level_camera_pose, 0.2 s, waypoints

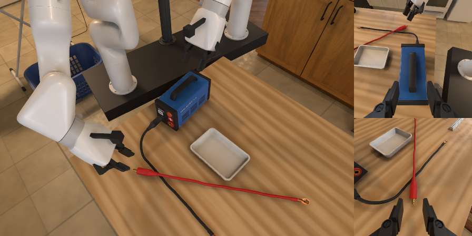R -186 610 307, 66 74 -12, -17 0 -99, 38. L 32 498 594, -38 81 -45, -76 0 65, 53. Camera 1492, -4 80 59, 100 5 0
R454652327566574488483500401038 L508625399462581455424500565053

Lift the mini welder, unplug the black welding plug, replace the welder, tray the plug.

R454653327566574488483500402038
